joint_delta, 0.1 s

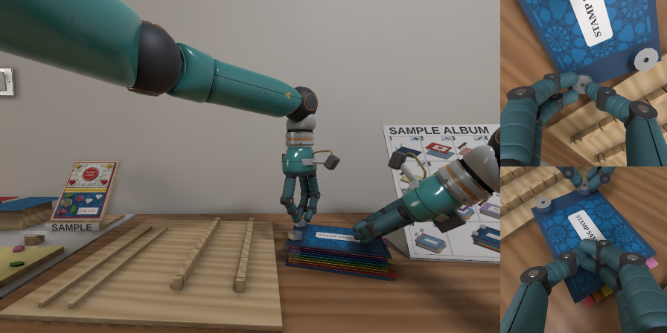R joints 80 13 -24 64 67 -68 47, 625 134 64, 14 76 -63, 98 -18 1, 0, tips 0 -5 145, 12 4 146, -12 3 146. L joints 107 54 -83 57 -82 83 -163, 654 267 67, 0 -1 -100, -99 16 0, 7, tips 0 10 142, 12 -14 145, -12 -13 145. Torso joints 399. Base. Head 36 4. Camera 172 53 212, 81 58 -8, 58 -81 0

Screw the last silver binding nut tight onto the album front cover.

R499499499496500500498500t500503499i500498500m500501500 L501500500500500501520529t500518503i500488502m500487502 B500500500
